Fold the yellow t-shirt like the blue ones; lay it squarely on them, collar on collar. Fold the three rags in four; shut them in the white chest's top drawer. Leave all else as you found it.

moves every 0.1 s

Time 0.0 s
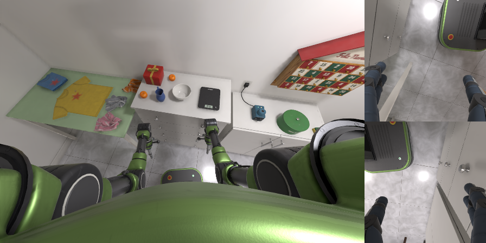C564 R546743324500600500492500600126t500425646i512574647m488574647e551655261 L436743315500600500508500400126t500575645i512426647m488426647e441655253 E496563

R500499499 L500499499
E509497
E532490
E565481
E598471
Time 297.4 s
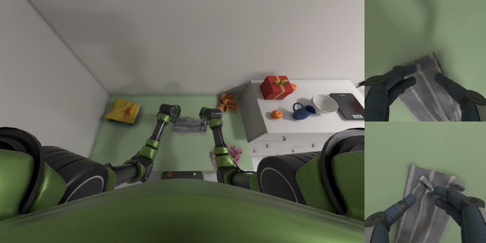C565 R537712357500600500533501406031t500476646i512523647m488523647e552655253 L484712361500600500556500583030t500524646i512477646m488477646e447654264 E500564

R506485502500497500500 L489481499500505500500
R506486501500497500500 L487481499500505500500
R507487501500497500500 L485483499500505500500
R507490501 L484484499500504500500
R508492501500498500500 L484487499500504500500
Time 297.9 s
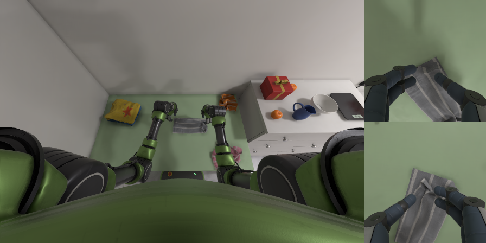C565 R540707358499600500537500407031t500476646i512523647m488523647e552655254 L478704361500600500561500579030t500524646i512477646m488477646e446654263 E500564

R506495500 L487490499500503500500
R505497500 L490493499500503501500
R503498499500499500500 L494495499
R501499499
hold
hold
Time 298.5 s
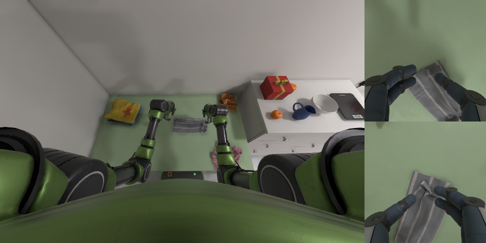C565 R542706358499600500538500408031t500476646i512523647m488523647e552655255 L474702361500600500564500577030t500524646i512477646m488477646e445654263 E500564

hold
R504497498500499499500t500496500i500504500m500504500 L503501499500502500500t500503500i500497500m500497500
R510494497500497499500t500488500i500512500m500512500 L507502498500505500500
R517490495499495499500t500481500i500519500m500519500 L512504497500508500500i500498500
R522486493499493500500 L517505497500511501500
R528482492499491500500 L521506496499514501500
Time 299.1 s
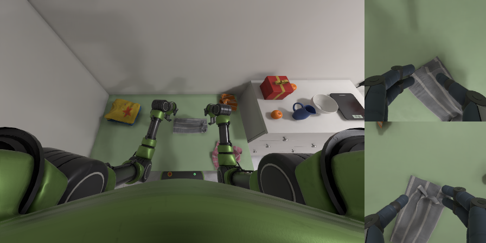C565 R547703356500600499543499410062t500460646i512539647m488539647e552655255 L478704360499600500570501571036t500527646i512474646m488475646e446654264 E500564

R531480490499489499500 L524507495499517501500
R533479489500488499500 L526507494499518501500
R532478489500487499500 L527507494499518501500
R532477488502486499500 L527507493500518500500
R531476488503485499500 L527507492500518500500
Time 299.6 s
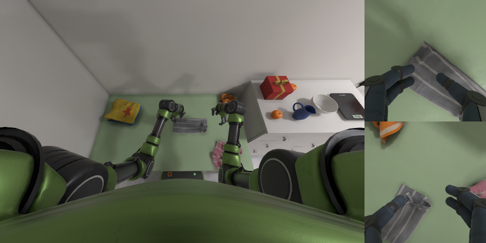C565 R561694352501600500559499419069t500456646i512542647m488543647e553655255 L490707358497600499587503550036t500527646i512474646m488475646e448653268 E500564

R530476486504485499500 L527506492500518500500
R528477486504485499500 L527506492500518500500
R527477486505485499500 L527506491500518499500
R526477486506485498500 L527505491500518498500
R524476485506484498500 L526505490500517498500
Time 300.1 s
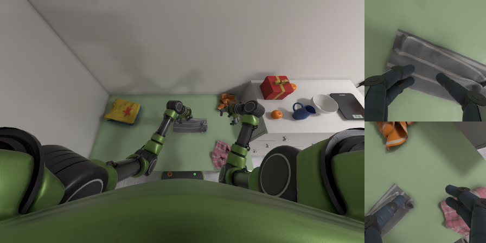C565 R574684346502600508577504436069t500456646i512542647m488543647e554655255 L502710355497600500597503523036t500527646i512474646m488475646e452652272 E500564

R523477485507484497500 L526504490500516498500
R520479486507485498500 L524503491500515498500
R517482488506487498500 L521503491500514498500
R512485490504490498500 L516502493500511498500
R509489492503493499500 L511501494500508499500
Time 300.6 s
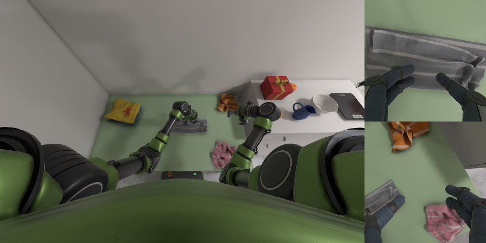C565 R583675341502598519589507455069t500456646i512542647m488543647e556655255 L512712351500600500600500501036t500527646i512474646m488475646e455651274 E500564

R504493495502496499500 L505500497
hold
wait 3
L500499499
hold
R499499500
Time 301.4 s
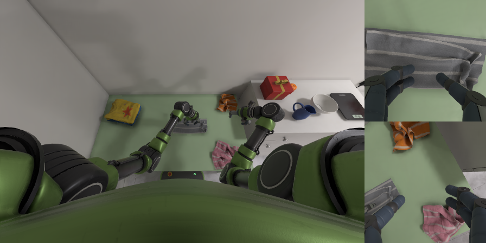C565 R584673340502598520590507458069t500456646i512542647m488543647e556655255 L514712351500600500600500497036t500527646i512474646m488475646e455651275 E500564

hold
hold
hold
L497505501
L496510503
L495514503
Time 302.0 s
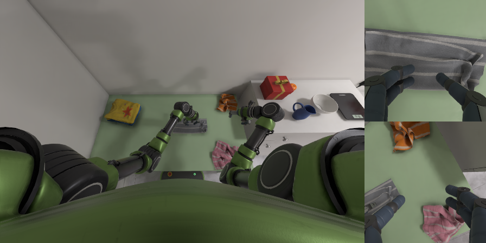C565 R584673341502598520590507458069t500456646i512542647m488543647e556655255 L514714351500600500600500497036t500527646i512474646m488475646e456650275 E500564

L497515502
L498515501
L499514500
L499510499
hold
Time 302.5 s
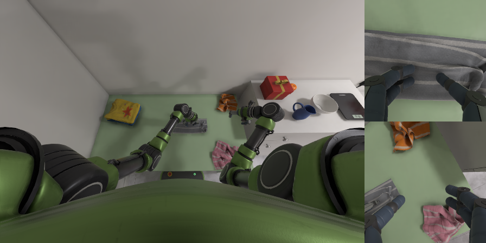C565 R584673341502598520590507458069t500456646i512542647m488543647e556655255 L513720352500600500600500497036t500527646i512474646m488475646e456650277 E500564

hold
hold
hold
L499500500
L499501500
L499502500
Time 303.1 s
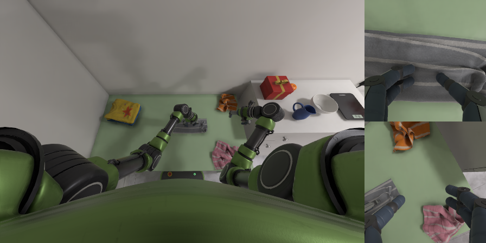C565 R584673341502598520590507458069t500456646i512542647m488543647e556655255 L513721352500600500600500497036t500527646i512474646m488475646e456650277 E500564

L499502499
L500502499
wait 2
L499501499
hold
L499502499
hold
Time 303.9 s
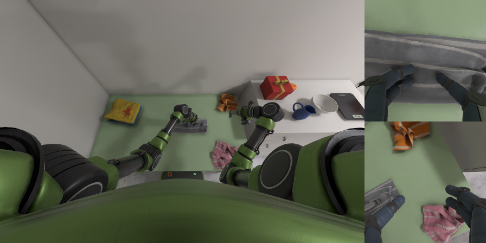C565 R584673341502598520590507458069t500456646i512542647m488543647e556655255 L513722352500600500600500497035t500527645i512474646m488475646e456650277 E500564

Lm500499501
L499502499
hold
Lt500501500i500500501
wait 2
Lt500496500i500505500m500505500
hold
Lt500495500i500505500m500505500
Lt500495500i500505500m500505500
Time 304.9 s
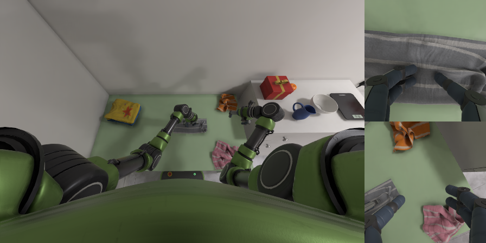C565 R584673341502598520590507458069t500456646i512542647m488543647e556655256 L513722352500600500600500497028t500523645i512478647m488478646e456650277 E500564

L499503498i500505500m500505500
Lt500496500i500505500m500505500
Lt500496500i500505500m500504500
L498502498t500496500i500504500m500504500
Lt500496500i500504500m500504500
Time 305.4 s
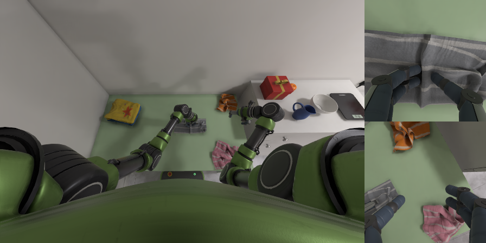C564 R584673341502598520590507458069t500456646i512542647m488543647e556655256 L513722352500600500600500497016t500517645i512485646m488485646e456650277 E500564

Lt500496500i500504500m500504500
L499503498t500496500i500504500m500504500
Lt500496500i500504500m500504500
L499502498t500496501i500504501m500504501
Li500504500m500504500
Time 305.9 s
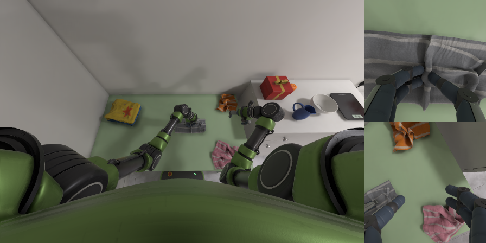C564 R584673341502598520590507458069t500456646i512542647m488543647e556655256 L513722352500600500600500497007t500513645i512489647m488489647e456650277 E500564

Lt500501500i500505500m500505500
Li500506499m500506499
Li500506499m500506499
Li500506500m500505500
L499502498i500505500m500505500
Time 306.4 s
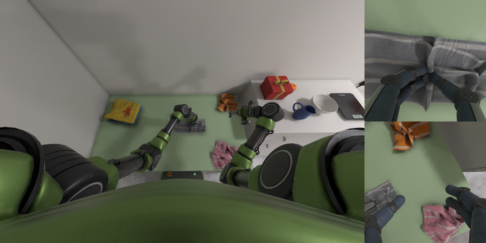C564 R584673341502598520590507458069t500456646i512542647m488543647e556655256 L513722352500600500600500497003t500514645i512495647m488494647e456650277 E500564

Li500505500m500505500
R499500499 Lt500496499i500503499m500503499
Lt500488496i500508496m500508496
Lt500481492i500513493m500513493
R499499499 Lt500481491i500514493m500514493
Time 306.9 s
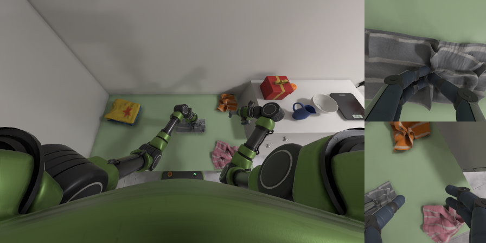C565 R584673341502598520590507458069t500456646i512542647m488543647e556655255 L513722352500600500600500497000t500512645i512499646m488498646e456650277 E500564

Lt500482491m500513493
hold
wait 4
L499496499
L498493499
L499486499
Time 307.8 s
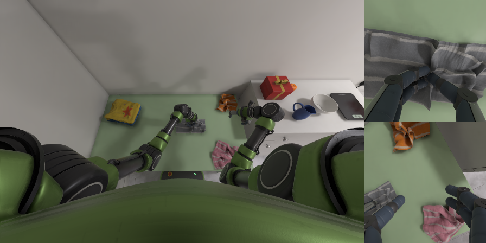C565 R584673340502598520590507458069t500456646i512542647m488543647e556655255 L513721352500600500600500497000t500511645i512499646m488498646e456650277 E500564

L499480499
L499474499
L499470499
L499468499
L499468498
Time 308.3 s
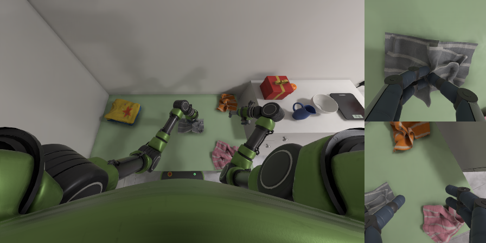C565 R584673340502598520590507458069t500456646i512542647m488543647e556655255 L513709352500600500600500497000t500511645i512499646m488498646e455650275 E500564

L499468498
L499468498
L499467498
L499467497
L500468497
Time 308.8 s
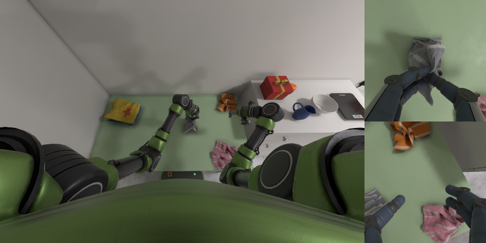C565 R584673340502598520590507458069t500456646i512542647m488543647e556655255 L513696351500600500600500497000t500511645i512499646m488498646e455650275 E500564

L500469496
L499471496
L499474496
L499479497
L499485498
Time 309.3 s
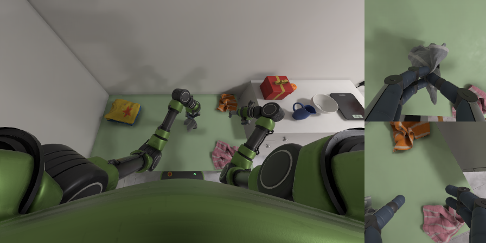C565 R584673340502598520590507458069t500456646i512542647m488543647e556655255 L513683350500600500600500497000t500511645i512499646m488498646e456650276 E500564

L499491499
hold
hold
hold
hold
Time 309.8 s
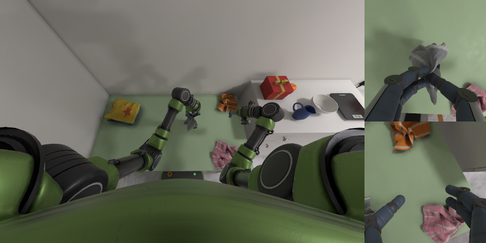C565 R584673340502598520590507458069t500456646i512542647m488543647e556655255 L513682350500600500600500497000t500511645i512499646m488498646e456650277 E500564

hold
hold
hold
hold
hold
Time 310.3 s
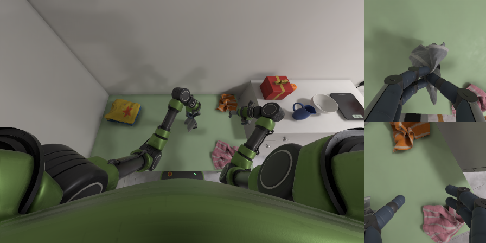C565 R584673340502598520590507458069t500456646i512542647m488543647e556655255 L513682350500600500600500497000t500511645i512499646m488498646e456650277 E500564

hold
hold
hold
hold
hold
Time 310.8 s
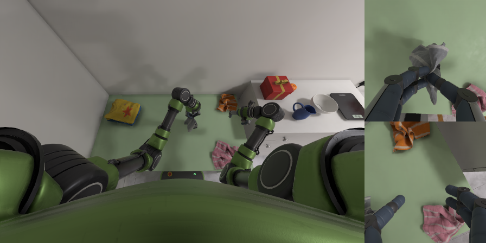C565 R584673340502598520590507458069t500456646i512542647m488543647e556655255 L513682350500600500600500497000t500511645i512499646m488498646e456650277 E500564

hold
hold
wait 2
R498499501501499499500 L497496500
R496500503502497497500 L493492501500499499500
R493501506503494494500 L488487503501497498500
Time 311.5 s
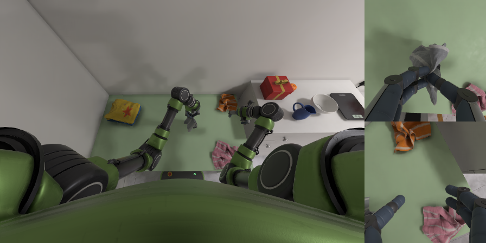C565 R583673341504597522591505460069t500456646i512542647m488543647e556655255 L511680351501600500600499498000t500511645i512499646m488498646e456650277 E500564

R491501508504492492500 L484483504501496498500
R489501509505489490500 L480480505501496498500
R487502510506488489500 L478477506501495498500
R487502511506487488500 L477477506501495498500
R486501511507487488500 L477477504501495498500
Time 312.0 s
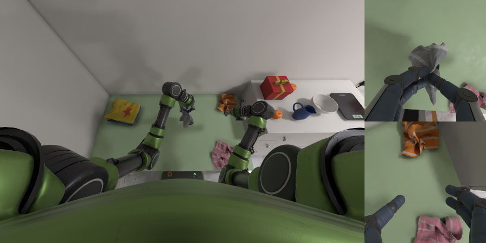C565 R579675346515594531597492476069t500456646i512542647m488543647e554655253 L503671353504600502600496505000t500511645i512499646m488498646e454650278 E500564

R486501510506487488500 L477478503501495498500
R486501509506487489500 L477479502501495498500
R486501509506487489500 L477480502501496498500
R486501509506486488500 L478481502501496498500
R486501508506486488500 L478482502501496498500
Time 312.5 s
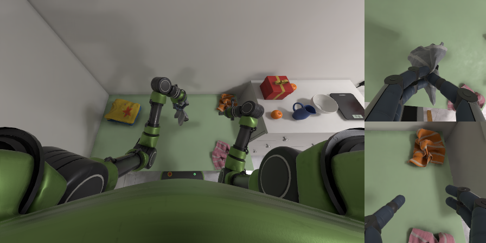C565 R574675351523588542597478493069t500456646i512542647m488543647e553655250 L494663355507600504599493512000t500511645i512499646m488498646e451650278 E500564

R486501507506486488500 L479482501501495499500
R485501506505486489500 L479483500501496499500
R485501506505486489500 L479484499502496499500
R484501506505486489500 L479485498502496499500
R484501505505486489500 L480486498501496499500
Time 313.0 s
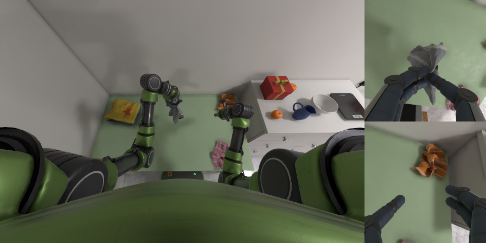C565 R567676355527579555591461511069t500456646i512542647m488543647e552655247 L485655355509599507598490518000t500511645i512499646m488498646e448650278 E500564

R484501505505486489500 L480487498501496499500
R484502504505486489500 L480487497501496499500i500513493
R483502504505486490500 L481488497502496499500
R483502503505485490500 L481489496502496499500
R483503502505485489500 L482490496502496499500
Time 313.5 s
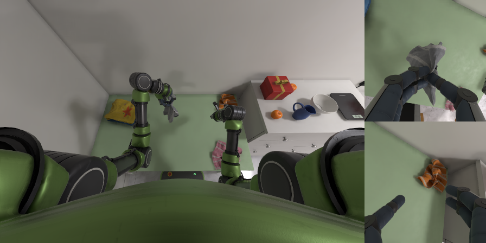C565 R559677358526569568577443528069t500456646i512542647m488543647e552655243 L475650354510599510596488524000t500511645i512499646m488498646e445651278 E500564

R483503501505485489500 L482490496501496499500
R482504500505485489500 L482491496501497499500
R482504500505485490500 L482492495501497500500
R481505499505485490500 L483492495502497500500
R482504499505486490500 L484492494502497500500
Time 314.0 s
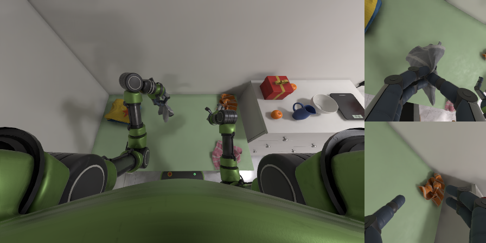C565 R552678358520560577561430538069t500456646i512542647m488543647e552655239 L468646353511599512595486529000t500511645i512499646m488498646e443651277 E500564

R482504499504486490500 L484493493502496500500
R481505499504485490500 L484494493501496500500
R481505499504485490500 L484495493501496499500
R481505498505485489500 L484495493501497499500
R481505498505485489500 L484495492502497500500
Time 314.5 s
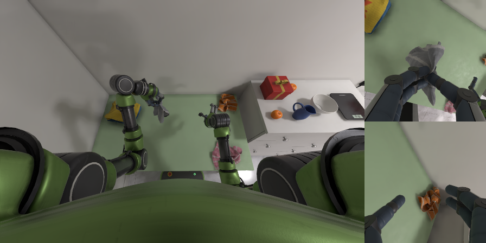C565 R543681359510551585536418545069t500456646i512542647m488543647e554654235 L460644350511598515593484534000t500511645i512499646m488498646e441652274 E500564

R481506496504485490500 L485495492502497500500
R481506496504485490500 L486495492502497500500
R481506495504485490500 L486496492501497500500
R480507494504485490500 L486496491501497501500
R481507493504485490500 L486496491501497501500
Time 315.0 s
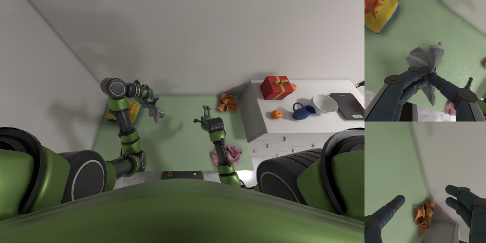C565 R534684357497545589512412545069t500456646i512542647m488543647e556654232 L454642347510598518591484538000t500511645i512499646m488498646e439653272 E500564

R482507493504486491500 L488497492501497500500
R484505494503487492500 L489497492501497500500
R488504494502490494500 L492498494501498500500
R491503495502493495500 L494499495
L497499497501499500500
